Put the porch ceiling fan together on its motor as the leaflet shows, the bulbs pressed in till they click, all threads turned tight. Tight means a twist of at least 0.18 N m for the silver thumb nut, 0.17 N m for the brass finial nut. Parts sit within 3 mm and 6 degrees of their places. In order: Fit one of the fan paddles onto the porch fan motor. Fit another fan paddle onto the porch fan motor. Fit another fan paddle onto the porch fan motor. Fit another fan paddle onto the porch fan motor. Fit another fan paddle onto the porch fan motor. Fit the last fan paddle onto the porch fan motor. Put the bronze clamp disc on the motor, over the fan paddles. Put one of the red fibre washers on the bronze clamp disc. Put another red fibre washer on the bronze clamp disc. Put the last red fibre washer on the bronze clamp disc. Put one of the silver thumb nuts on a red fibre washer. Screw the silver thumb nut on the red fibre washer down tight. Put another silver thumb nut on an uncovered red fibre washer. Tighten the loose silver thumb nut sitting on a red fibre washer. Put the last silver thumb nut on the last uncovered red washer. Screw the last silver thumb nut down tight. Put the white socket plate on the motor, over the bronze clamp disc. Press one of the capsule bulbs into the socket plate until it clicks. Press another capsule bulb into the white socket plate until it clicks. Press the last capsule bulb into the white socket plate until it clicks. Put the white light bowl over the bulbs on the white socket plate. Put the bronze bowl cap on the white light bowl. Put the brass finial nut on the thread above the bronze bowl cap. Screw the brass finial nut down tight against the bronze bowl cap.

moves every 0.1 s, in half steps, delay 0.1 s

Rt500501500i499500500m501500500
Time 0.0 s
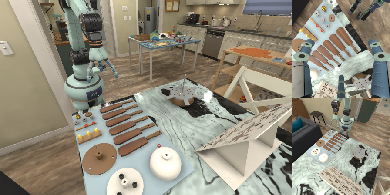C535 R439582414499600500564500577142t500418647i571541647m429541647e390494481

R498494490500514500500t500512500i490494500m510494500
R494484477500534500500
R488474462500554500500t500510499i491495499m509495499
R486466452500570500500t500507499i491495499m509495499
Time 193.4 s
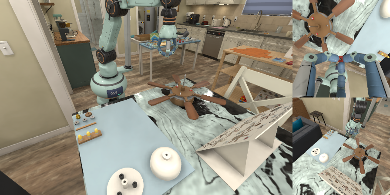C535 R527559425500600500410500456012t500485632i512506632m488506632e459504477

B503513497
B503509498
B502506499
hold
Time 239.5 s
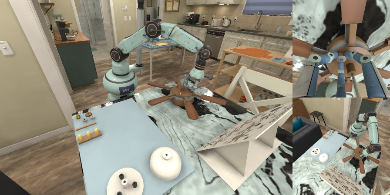C535 R578623446484599500408485463020t500482646i515509646m483509646e514533482

R500498500485600500500
R500500500492562500500
hold
hold
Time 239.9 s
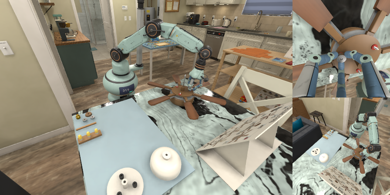C535 R578623446485599500403485521020t500482645i516509646m484509646e514533482

Ri489495495
Rt500505498i492496496m507494496
Rt500502500i497499499m503498499
R500500500500498500500t500499500i501501500m499501500
R500500500500494502500t500497500i503502500m497502500
R500500500503484503500t500495500i504502500m496502500
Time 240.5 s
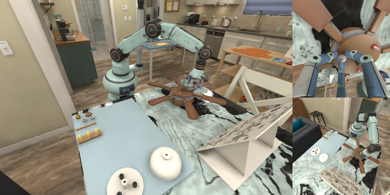C535 R578623446484599500403485519023t500481646i517510647m483510647e514533482

R500498500508448506500
R500498500514412507500t500498500i503502500m497501500
R500500500519396503500t500499500
R502498500521394503500t500499501
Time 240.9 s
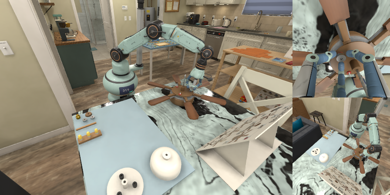C535 R578623446481598500406481472031t500477646i521512647m479512647e516535482

R500498500521394501500
R500500500521392501500t500499501
R500500500521392501500t500499500
R500500500521394501500
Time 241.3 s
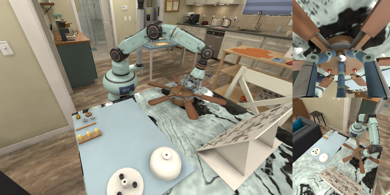C535 R578622446480598500457491410033t500476647i522512647m479512647e516536482

R500500500521394501500
R500500500521392501500
R500500500520394499500
R500500500523392500500
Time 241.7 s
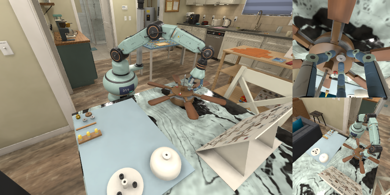C535 R578622446480598499536507407034t500475647i522513647m479512647e516536482

R500500498521394501500
R500502500521394501500
R500500500521394501500
R500500500521392501500
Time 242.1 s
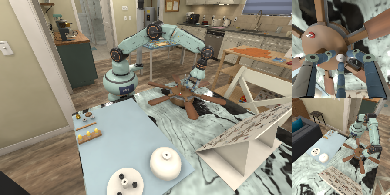C535 R578623446480598500592519464034t500475647i522513647m479512647e516536482

R500500500521392501500
R500500500521394501500
R500500500521394501500
R500500500521394501500
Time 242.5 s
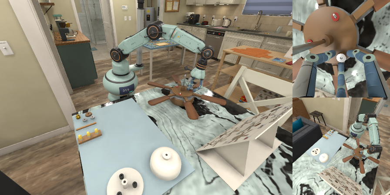C535 R578622446480598500587518545034t500475647i522513647m479512647e516536482

R500500500521394501500
R500500500520394499500
R500500500520394499500
R498500500521392501500
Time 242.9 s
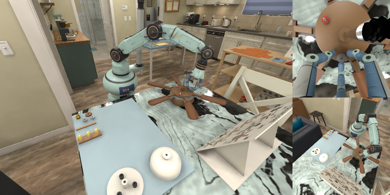C535 R578623446480598500527506596034t500475647i522513647m479512647e516536482

R500500500521394501500
R500500500520392499500
R500502500519392495500
R498502500516402492500
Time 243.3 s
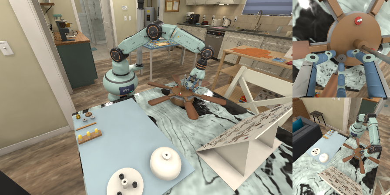C535 R578623446481598500448490585034t500475647i522513647m479512647e516536482

R498502500511438493500
hold
R502500500
R502500500500500500500
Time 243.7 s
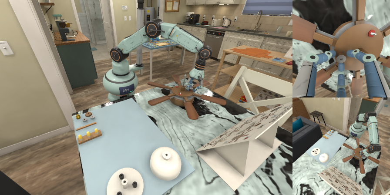C535 R578623446484599500420487559034t500475647i522513647m479512647e514533482

R500500500
hold
Rt500505500i495497500m505498500
R500500500500502500500
R500500500498506500500t500505500m505497500
R500500500498514500500t500505500i495497500m505497500
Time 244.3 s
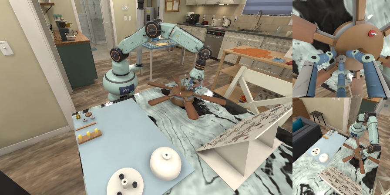C535 R578623446484599500420487559027t500478647i519511647m482511647e514533482

R500500500496526501500t500501499i498499499m502498499
R500500500492554500500t500504498i494497497m506496497
R500500500487580499500
R500500500485596500500t500504498i493498497
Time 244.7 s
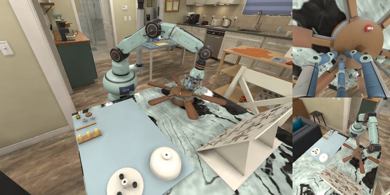C535 R578623446484599500437490577022t500481646i517509647m484510647e514533482

R500500500484604500500t500505498i493498497m506495497
R500500500484606500500i492497496m506494496
R500498500484608500500
R500498498484608500500
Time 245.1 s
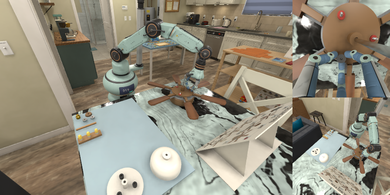C535 R578623446484599500508502600021t500481646i516508646m485510646e514533482

R500500498484608500500t500506498i492498497
R500500498485606500500
R500498498484608500500
R500500498484608500500
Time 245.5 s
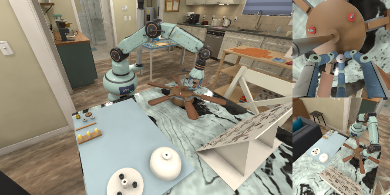C535 R578623446484599500578512562021t500481646i516508646m484510646e514533482

R500500500484608500500
R500498498484608500500
R500500498484610500500
R500500498484608500500
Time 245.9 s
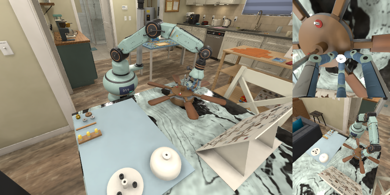C535 R578623446484599500597516484021t500481647i516508646m484510646e514533482

R500500498484606500500
R500500500484608500500
R500500500484608500500t500506497i492500497m505493497
R500500500484606500500t500505497i493501498m504494498
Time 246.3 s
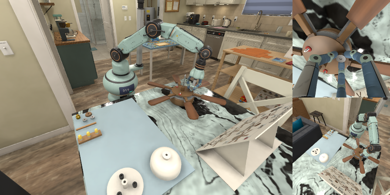C535 R578623446484599500553508416021t500481647i516507646m484510646e514533482

R500500500484606500500t500504498i494502499m503494498
R498500499484608500500i494503499
R498500499484610500500m504491497
R500500500484608500500i495500498m503494497
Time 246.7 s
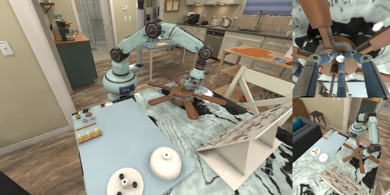C535 R578623446484599500475496403021t500481646i516509646m484509646e514533482

R500500500484606500500i495498498m503495498
R500500500484608500500t500505498i495496498m505497498
R500500500484610500500i494498498
R500500500484608500500t500506497m506496497
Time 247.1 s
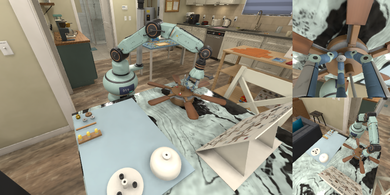C535 R578623446484599500413486454022t500481646i516510646m483508646e514533482

R500500500485600500500i493499497m505494497
R500500500490560501500i492500497m504492497
R500500500496520499500t500504498i494500498m503492497
Ri493500497
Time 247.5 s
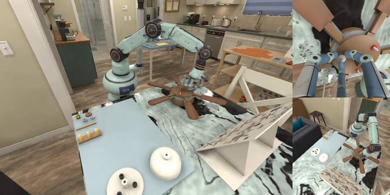C535 R578623446484599500403484519021t500481646i516509646m484510646e514533482

Rt500505498i492499497m505493497
Rt500504499i494499498m504495498
Rt500502499i498500499m501498499
R500500500500498502500t500499500i501501500m499501500
R500500500500494502500t500497500i503502500m497502500
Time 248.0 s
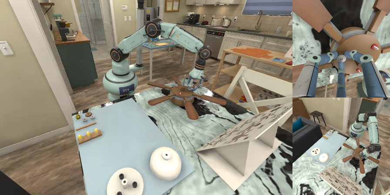C535 R578623446485599500403485521022t500481646i516509646m484510646e514533482

R500498500503484503500t500496500i503502500m497502500
R500498500510450506500
R502498500516414506500i503502500m497501500
R502500500517396504500t500499500
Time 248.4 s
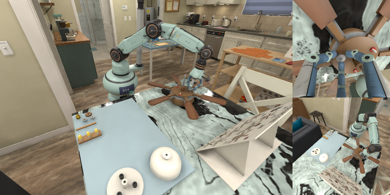C535 R578623446482598500402482501029t500477646i519511646m481512646e515535482

R502500500519392501500
R498500500521392501500t500499500
R498500500521394501500t500499501
R500500500521394501500
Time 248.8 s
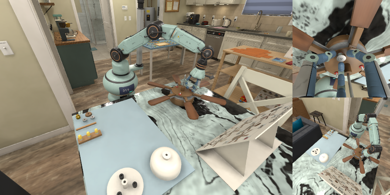C535 R578623446480598500432486428033t500476646i522512646m479512646e516536482

R500500500521394501500
R500500500520394499500
R500500500519394495500
R498502499518394491500
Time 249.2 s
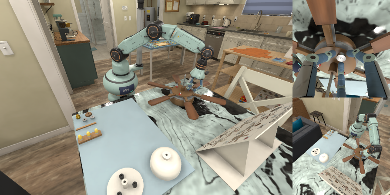C535 R578623446480598500506501400033t500475647i522512646m479512646e516535482

R498502499515394488500
R498500500511392479500
R496498501508398473500
R496498499503436481500
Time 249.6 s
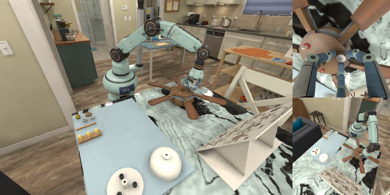C535 R578623446491600499577506436033t500475647i522512646m479512646e511529482

R498500499500478494500
hold
hold
Rt500506500i496498501m505497501
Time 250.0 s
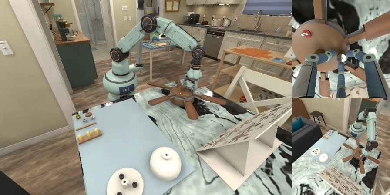C535 R578623446500600500592500461033t500475647i522512646m479512646e508525483

Rt500511500i490495501m510495501
Rt500506500i495497500m505497500
Rt500508497i491495495m509495495
Rt500516490i480488486m519489486
